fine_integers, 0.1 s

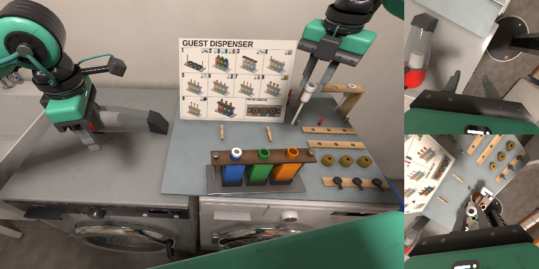R 444 -338 313, 0 -1 -100, -81 -59 1, 25. L 442 158 251, 0 0 -100, -100 -3 0, 54. Base. Camera 131 -16 568, 64 -13 -76, -20 -98 0
44432,-33832,31251,27933,-14180,70,2472,44239,15818,25104,-22477,21911,58,5400,0,0,0

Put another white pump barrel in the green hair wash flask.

41466,-28972,31609,27987,-14192,-96,1376,44264,15830,25130,-22481,21913,44,5400,-2,-3,-2
